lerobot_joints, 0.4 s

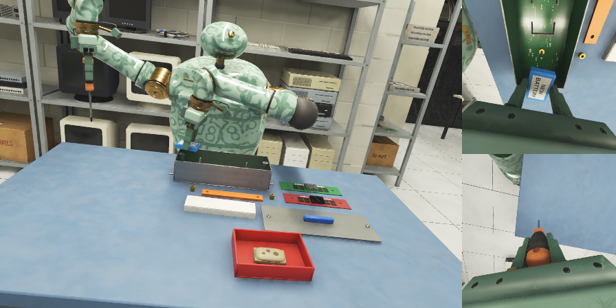R joints 162 61 -113 102 -115 144 -142, 430 -342 275, 1 0 -100, 80 60 1, 31. L joints 110 20 -79 111 134 -107 37, 424 -7 110, -1 -21 -98, 100 0 -1, 43. Torso joints 205. Base. Camera 1342 273 463, -92 -14 -36, -20 97 12
{"right_j1.pos": 161.6, "right_j2.pos": 60.6, "right_j3.pos": -113.0, "right_j4.pos": 102.0, "right_j5.pos": -115.1, "right_j6.pos": 144.1, "right_j7.pos": -142.0, "right_grip.pos": 29, "left_j1.pos": 110.5, "left_j2.pos": 19.5, "left_j3.pos": -78.9, "left_j4.pos": 111.2, "left_j5.pos": 133.8, "left_j6.pos": -106.9, "left_j7.pos": 37.1, "left_grip.pos": 39, "t1.pos": 204.6, "forward.pos": 0.0, "left.pos": 0.0, "turn_left.pos": 0.0}

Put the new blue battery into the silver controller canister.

{"right_j1.pos": 161.8, "right_j2.pos": 60.9, "right_j3.pos": -113.2, "right_j4.pos": 101.9, "right_j5.pos": -115.2, "right_j6.pos": 144.2, "right_j7.pos": -142.3, "right_grip.pos": 0, "left_j1.pos": 110.6, "left_j2.pos": 19.2, "left_j3.pos": -78.9, "left_j4.pos": 110.9, "left_j5.pos": 133.8, "left_j6.pos": -106.9, "left_j7.pos": 37.2, "left_grip.pos": 31, "t1.pos": 204.6, "forward.pos": -10.5, "left.pos": 29.1, "turn_left.pos": 9.9}
